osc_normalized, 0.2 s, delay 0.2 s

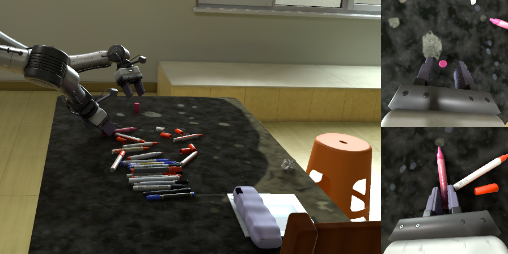R 568 -46 24, 61 32 -73, 46 -89 0, 17. L 681 233 79, 36 -54 -76, -83 -56 0, 48. Base. Camera 499 -1872 654, 18 93 -32, 98 -17 6

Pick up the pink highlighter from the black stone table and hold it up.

[0.000, 0.000, 0.030, 0.000, 0.000, 0.000, 1.00, 0.000, 0.000, 0.000, 0.000, 0.000, 0.000, -0.02, 0.000, 0.000, 0.000]
